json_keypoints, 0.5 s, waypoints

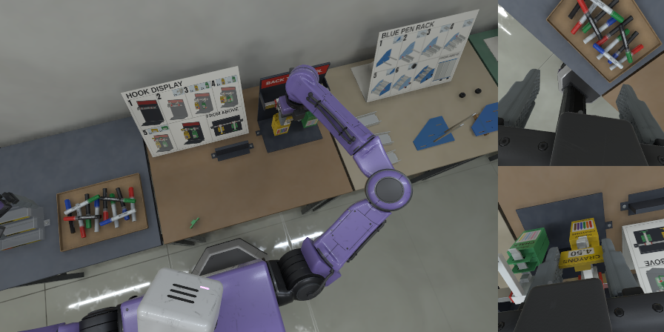R 531 -383 1089, 3 0 -100, 0 100 0, 49. L 403 439 1181, 0 0 -100, 57 -82 0, 94. Base. Camera 154 -134 1919, 29 -8 -95, -27 -96 0
{"right": {"points": [526.9, -383.4, 1209.2, 530.6, -417.9, 1089.2, 530.8, -348.9, 1089.2]}, "left": {"points": [402.3, 439.2, 1300.8, 435.4, 392.3, 1180.9, 370.0, 485.7, 1180.6]}, "base": [0.0, 0.0, 0.000]}

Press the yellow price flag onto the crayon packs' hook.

{"right": {"points": [526.9, -383.1, 1197.8, 530.7, -412.8, 1077.9, 530.9, -353.5, 1077.8]}, "left": {"points": [402.2, 439.5, 1300.6, 435.3, 392.6, 1180.8, 369.9, 486.0, 1180.5]}, "base": [0.1, 0.0, 0.000]}
